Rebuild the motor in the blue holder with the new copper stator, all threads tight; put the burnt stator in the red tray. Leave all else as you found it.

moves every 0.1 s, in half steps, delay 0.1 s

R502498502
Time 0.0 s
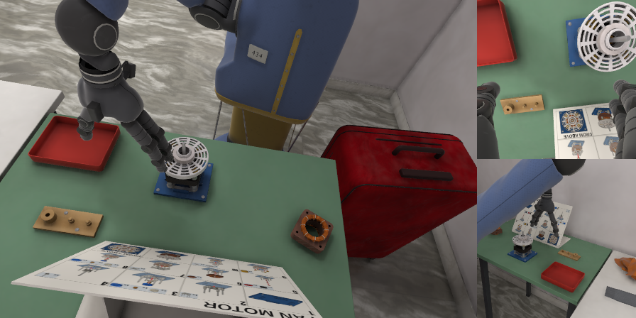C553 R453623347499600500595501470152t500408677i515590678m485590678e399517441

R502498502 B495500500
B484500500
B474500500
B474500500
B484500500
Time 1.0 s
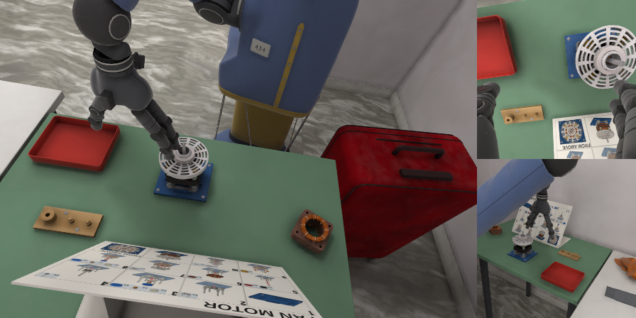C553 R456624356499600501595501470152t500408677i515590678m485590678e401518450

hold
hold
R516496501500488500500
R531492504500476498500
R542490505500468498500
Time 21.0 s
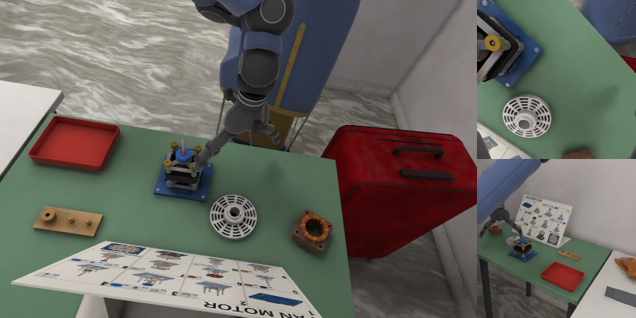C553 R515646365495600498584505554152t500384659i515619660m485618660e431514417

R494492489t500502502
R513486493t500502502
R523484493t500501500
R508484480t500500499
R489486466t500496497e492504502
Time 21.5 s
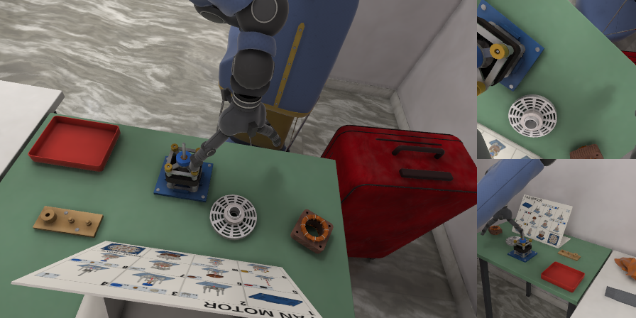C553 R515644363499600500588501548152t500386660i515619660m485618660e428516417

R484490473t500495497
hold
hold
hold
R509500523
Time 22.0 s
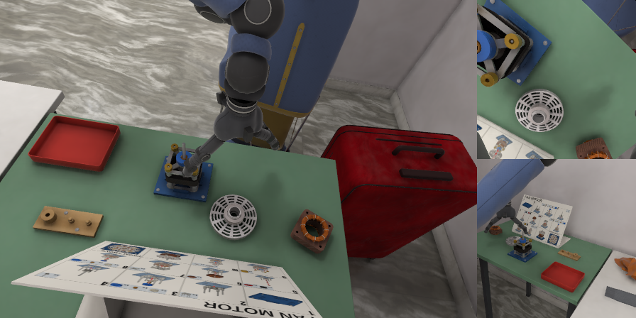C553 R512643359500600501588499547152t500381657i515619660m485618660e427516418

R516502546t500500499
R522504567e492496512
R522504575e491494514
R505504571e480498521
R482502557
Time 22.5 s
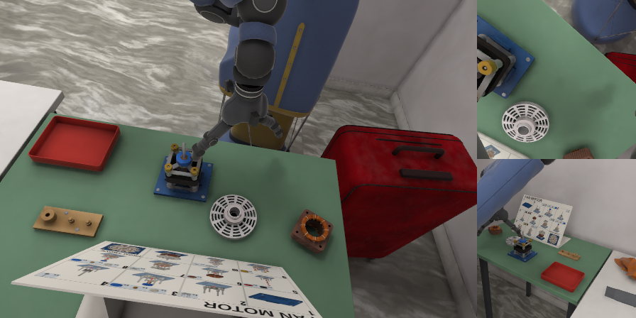C553 R516644372500600500588500547152t500381656i515619660m485618660e427515420

R452500535
R434500516
R434498506e448514542
R447498503e462508535
R472496502
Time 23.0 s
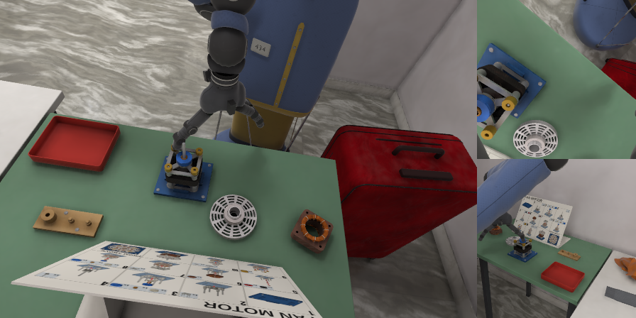C553 R502644379501600500588499547152t500381656i515619660m485618660e414517430

hold
hold
hold
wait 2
R500498502
hold
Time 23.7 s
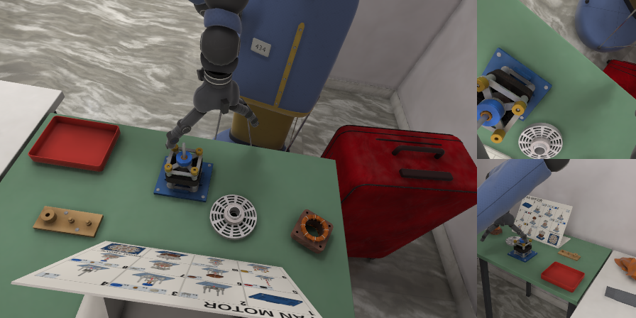C553 R500644379500600501588499547152t500381656i515619660m485618660e412517433

hold
hold
R520508516
R535518529
R529520522
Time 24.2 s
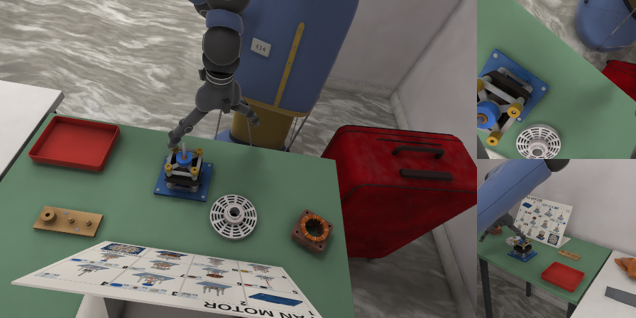C553 R502646381500600501588499547152t500381656i515619660m485618660e412518432

R510516510498500500500
R494510509
R484506512t500504504
R477504507t500505505e470514521
R475504497
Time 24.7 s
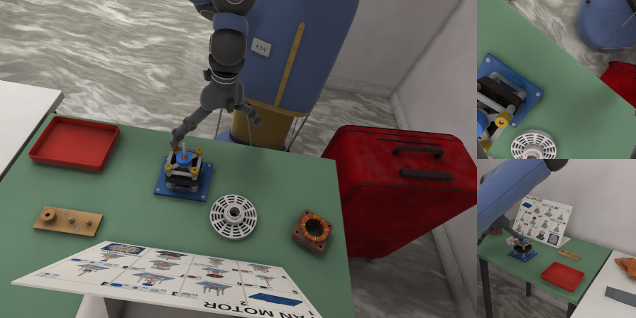C553 R502648384498600498588502547152t500378653i515619660m485618660e414518430

R481504486t500506506
R489504478
R503502475t500506505
R515502476
R525502484
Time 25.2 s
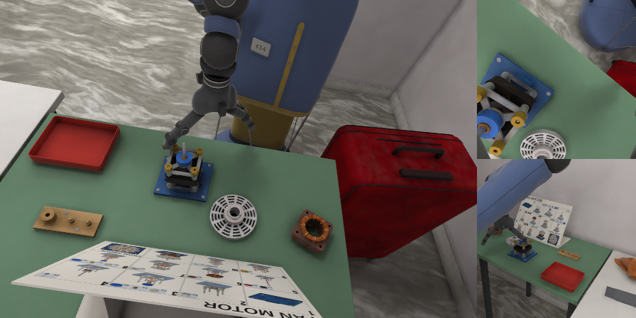C553 R498648380498600499589502546152t500380656i515619660m485618660e412519431

R530502496t500506504
R530500508t500507505
R525500519
R512500528e490504508
R500500531t500508506
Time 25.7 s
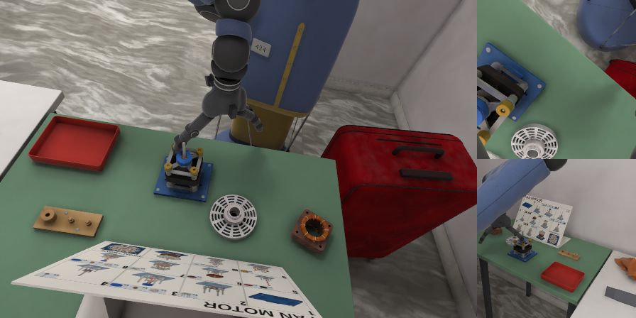C553 R504648380498600499588502548152t500380656i515619660m485618660e416518427

R489502527
R480502521
R474502512
R472502502
R478504490
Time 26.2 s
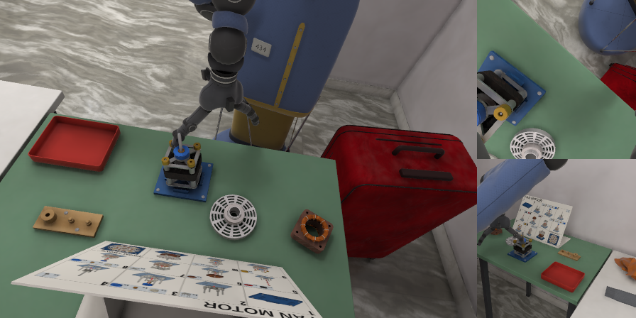C553 R501647384497600498586503551152t500383658i515619660m485618660e414517431

R486506481t500504502
R497506478t500503502
R510504479t500503502e496514489
R520504488e501510487
R526504497t500501501
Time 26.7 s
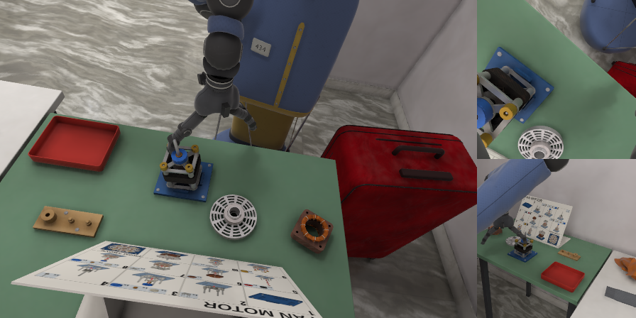C553 R500648378497600499587503549152t500384658i515619660m485618660e414518430

R526502507
R522500518
R514500526
R502500530
R489500527
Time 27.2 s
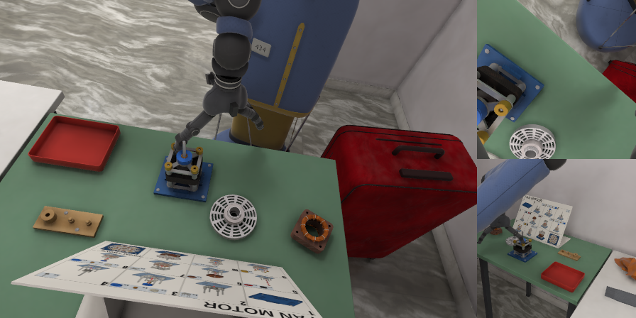C553 R504648381498600499587502549152t500380655i515619660m485618660e416517428

R480500523
R474502512t500505504
R471504500e467518519
R480504484e475516509
R491504475t500504504
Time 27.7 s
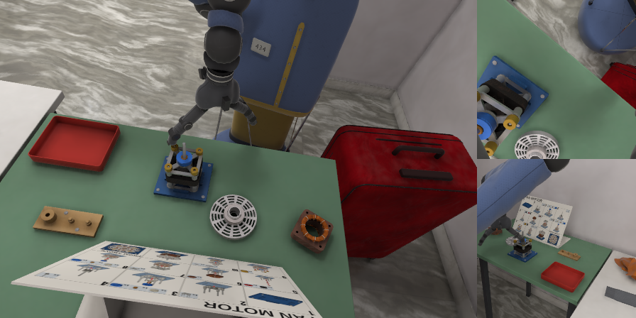C553 R499647384498600498588503548152t500382657i515619660m485618660e412518432

R502502473
R513502475
R525500484
R532500495
R530500508
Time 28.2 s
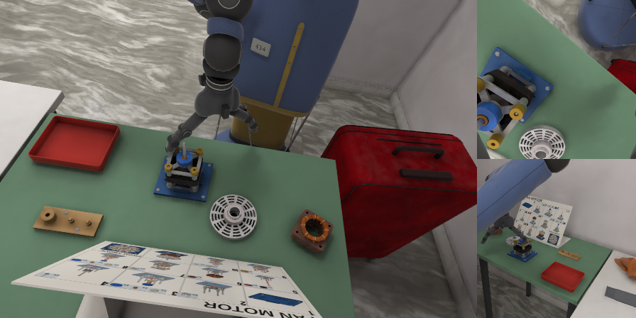C553 R501648378498600499589502546152t500380656i515619660m485618660e414518429

R525502519
R512502526t500506504
R500502531e479508515
R489502527t500505503e472510522
R479502519
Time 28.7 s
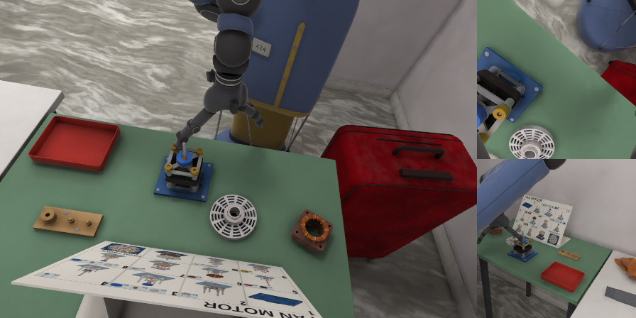C553 R504647383498600498588503548152t500382657i515619660m485618660e416517428

R475504507
R472504496
R480504484t500501501
R489504476t500500501
R502504473t500500501
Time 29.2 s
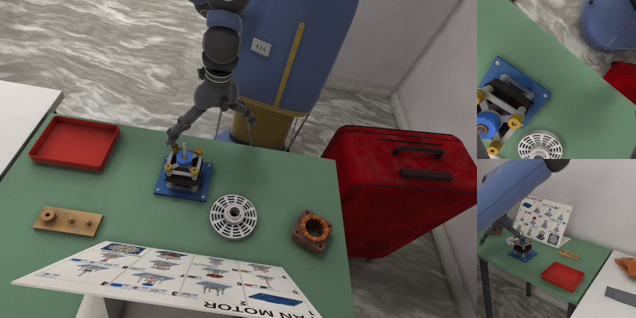C553 R498647383498600498588503547152t500383657i515619660m485618660e412518432

R513502475
R523500485e507506484
R530500496t500503502e509502486
R530500508
R524500517t500505503
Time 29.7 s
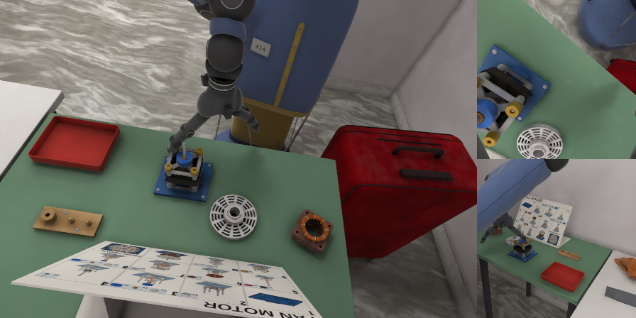C553 R502648378499600499588502547152t500379655i515619660m485618660e415518429

R514500526
R502500530t500506505
R489502527
R479502519t500506505
R475504507
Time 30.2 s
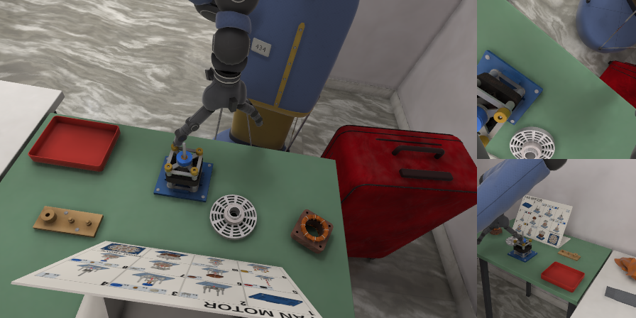C553 R503647384498600498588503548152t500381656i515619660m485618660e415517430

R474504495e467518517
R480504484e475516509
R491502477e480518502
R503502475
R513502475
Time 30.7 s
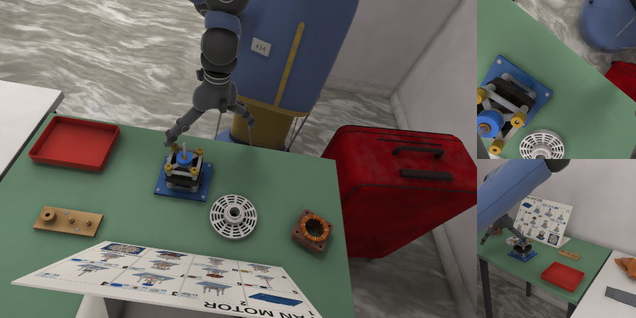C553 R498647381498600499589503546152t500382657i515619660m485618660e412518432

R513502485t500503503
hold
Rt500504503
hold
R506502501
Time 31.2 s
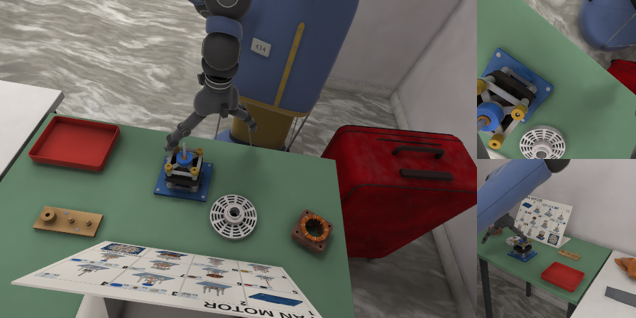C553 R499647379499600499589502546152t500381656i515619660m485618660e413519430

R516502499
R526502498
R528502506t500506504
R524502517
R514500526
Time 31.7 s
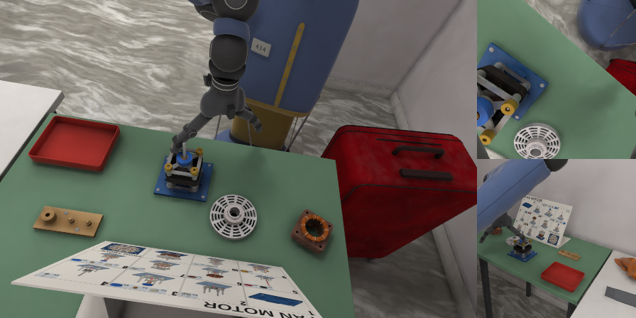C553 R504648379498600499588502547152t500380655i515619660m485618660e415518428

R502500530t500506505
R490502529e474508520
R480502523t500506505e469510525
R474502512t500506504
R472504502
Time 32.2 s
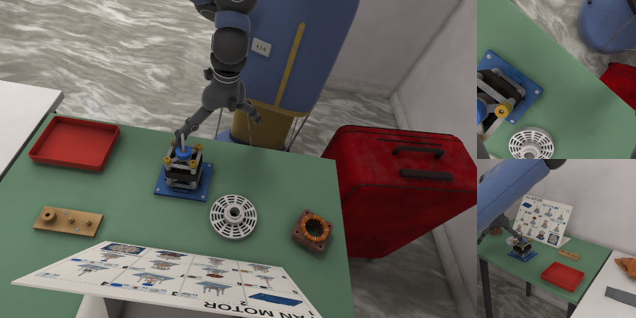C553 R503647384498600498587503550152t500382657i515619660m485618660e415517430

R478504490
R484506483
R497504478t500503503
R508504478t500503503
R517504486
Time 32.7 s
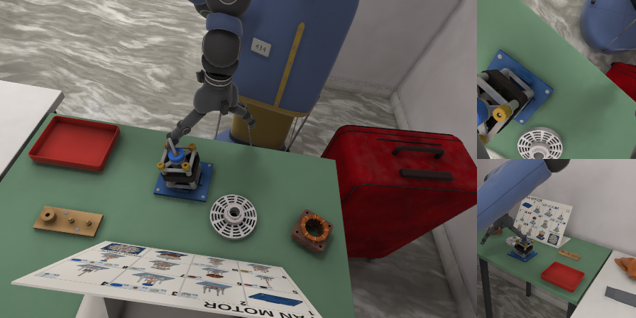C553 R499647380498600499587503549152t500383658i515619660m485618660e412518431

R523504493t500501501
R526502505t500501501
R526500515e497504497
R517500523e493502506
R506500529
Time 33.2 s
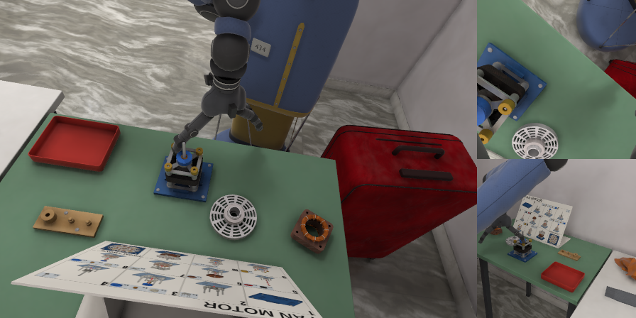C553 R504647379498600499588502548152t500380656i515619660m485618660e416518427

R494500528
R485500524
R477502515t500505504
R474504503
R478504490t500505503
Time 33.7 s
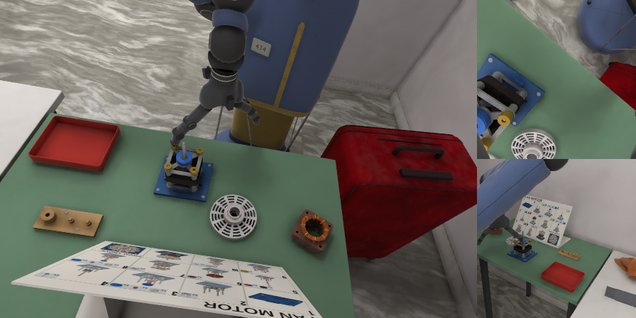C553 R501647384498600498588503548152t500380656i515619660m485618660e413517431

R484504481
R497504474
R507504474e496512489
R518502480e503508487
R526500488t500504504
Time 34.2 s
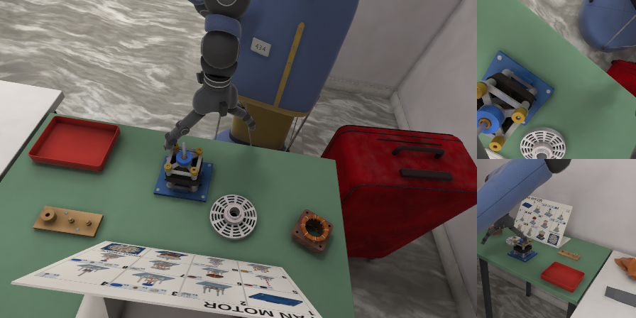C553 R499647379498600499589502546152t500381656i515619660m485618660e412519431

R531500500
R527500511
R519500522
R510500528t500506505
R498502529
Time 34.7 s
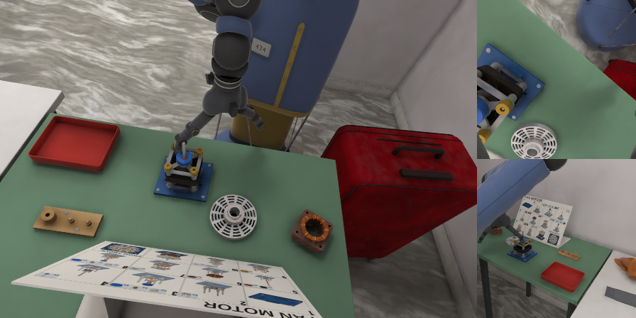C553 R505647380498600499588502548152t500380656i515619660m485618660e416518428

R487502525
R477504515
R472506504t500503502e460520523
R474506491t500501501
R480506482t500500499
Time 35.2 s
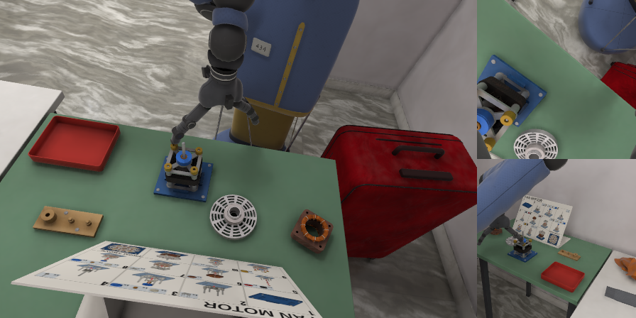C553 R500647384497600498588504547152t500384659i515619660m485618660e413517432

R493506475
R503504475t500501501
R516502478
R526502486
R530500498t500504503
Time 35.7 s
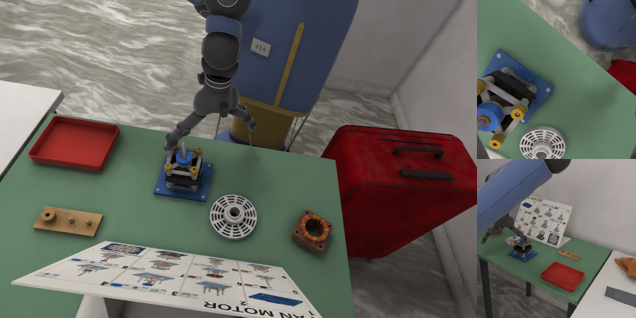C553 R500647379498600499589502546152t500379655i515619660m485618660e412519430

R528500508
R523500520t500505504e498502500
R514498526t500506504e493502508
R505494523e484504514
R497488517t500506504
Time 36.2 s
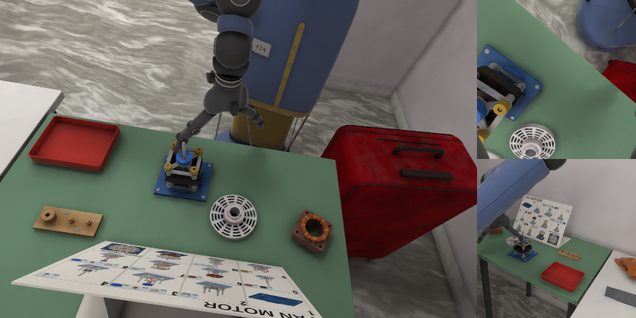C553 R505647381498600499588502548152t500381656i515619660m485618660e416517428

R487484505
R479482490t500502502
R473484471t500498499
R473486459t500496498
R483490469e495502503
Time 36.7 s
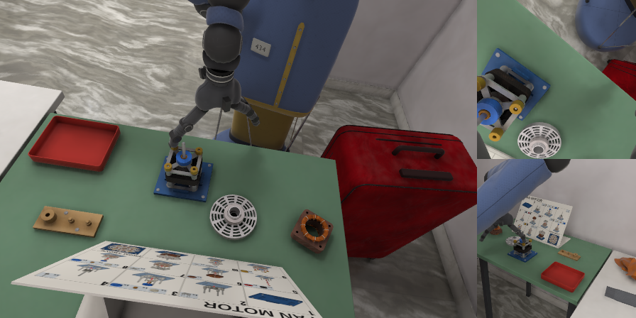C553 R500644379500600500588500547152t500384659i515619660m485618660e412518432

Rt500498498
hold
Rt500499499
R502500502
R506506509
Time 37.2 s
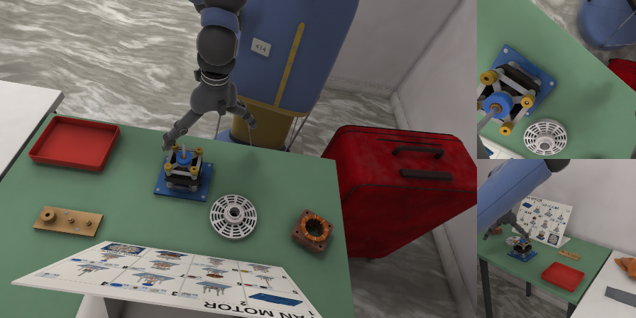C553 R498643376500600500588500547152t500381656i515619660m485618660e412518433

R512514518
R512520516
R508522509
R513514501
R523504501
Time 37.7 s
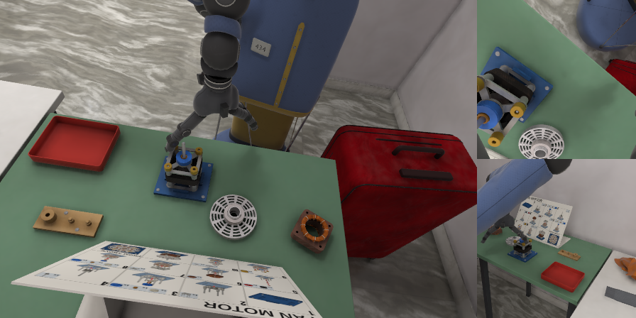C553 R500647378500600500588500547152t500379655i515619660m485618660e412519430

R528500508t500503502
R526500517t500504503
R515498523t500505504
R504500528t500505504e488502513
R492500528t500505504
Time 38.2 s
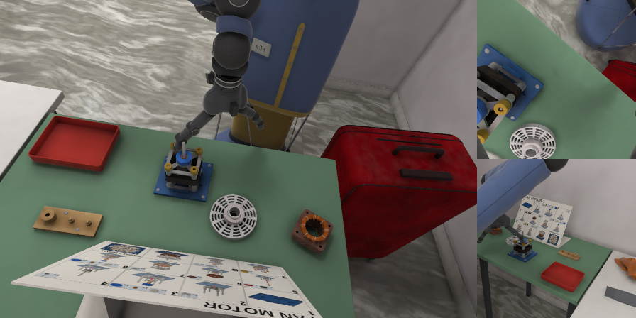C553 R505647381499600499587501548152t500379654i515619660m485618660e415518428

R483500526t500506505
R475502516
R473504506t500505504
R476506493
R486504481t500505504
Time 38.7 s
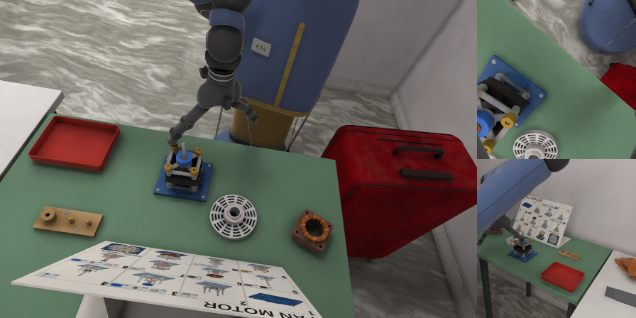C553 R500647384498600498587503549152t500380656i515619660m485618660e412518432

R497504476t500505504
R507502476
R518502480e503508487
R526502488
R529500500t500506505
